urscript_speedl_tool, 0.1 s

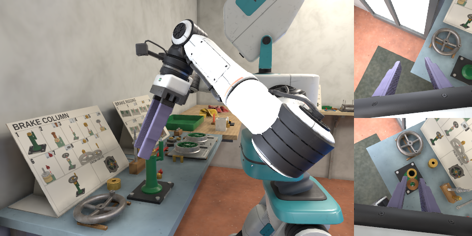R -59 155 804, -36 90 -25, -57 0 82, 29. L -77 160 517, -41 91 -12, -28 0 96, 60. Camera 1219, 0 18 98, 100 1 0

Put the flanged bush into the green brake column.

speedl(in_tool([0.003, -0.007, 0.003, 0.00, -0.01, 0.04]), a=5) # right
rq_move(255) # right
speedl(in_tool([0.000, 0.000, 0.000, 0.00, 0.00, 0.00]), a=5) # left
rq_move(136) # left
